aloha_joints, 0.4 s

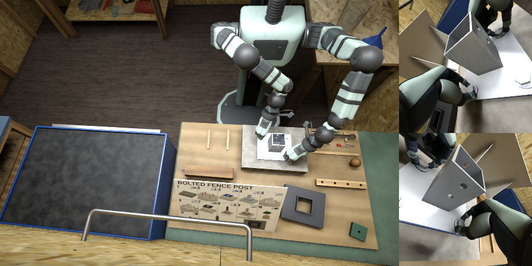R joints 123 -16 54 104 69 2 49, 458 6 93, 0 0 -100, 90 -43 0, 7, tips 12 26 105, 13 54 105, 5 36 55, -8 34 49. L joints 126 14 10 93 -19 -16 -59, 553 126 93, 0 -1 -100, -52 85 0, 6, tips 14 -26 104, 13 -54 105, 5 -37 56, -8 -34 50. Torso joints 709. Base. Camera 889 -161 1136, -38 -12 -92, -10 99 -9
[2.191, 0.248, 0.168, 1.627, -0.323, -0.280, -1.028, 0.08, 0.014, -0.026, 0.104, 0.013, -0.054, 0.105, 0.005, -0.037, 0.056, -0.008, -0.034, 0.050, 2.149, -0.271, 0.939, 1.810, 1.197, 0.038, 0.856, 0.08, 0.012, 0.026, 0.105, 0.013, 0.054, 0.105, 0.005, 0.036, 0.055, -0.008, 0.034, 0.049, 0.709, 0.000, 0.000, 0.000]

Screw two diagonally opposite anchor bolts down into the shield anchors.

[2.288, 0.107, 0.294, 1.857, 0.172, 0.178, -0.229, 0.08, 0.012, -0.027, 0.104, 0.012, -0.054, 0.105, 0.005, -0.037, 0.062, -0.008, -0.034, 0.055, 2.193, 0.041, 0.819, 2.048, 0.666, 0.367, -0.035, 0.08, 0.012, 0.026, 0.104, 0.013, 0.052, 0.105, 0.005, 0.036, 0.062, -0.008, 0.034, 0.056, 0.709, 0.000, 0.000, 0.000]
